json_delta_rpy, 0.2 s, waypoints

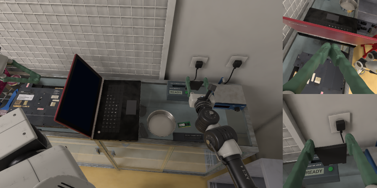R 765 172 1147, 67 69 -28, 71 -70 -1, 68. L 188 595 1243, 63 -47 -62, -61 -80 -1, 0. Camera 236 -55 1850, 34 42 -85, 76 -65 -1

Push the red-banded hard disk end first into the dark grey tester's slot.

{"right": {"position": {"x": 1.4, "y": 48.5, "z": 9.2}, "rotation": {"roll": -4.5, "pitch": 4.4, "yaw": -0.2}, "grip": 0.48}, "left": {"position": {"x": -0.3, "y": 0.0, "z": 0.1}, "rotation": {"roll": -0.1, "pitch": -0.1, "yaw": 0.0}}}
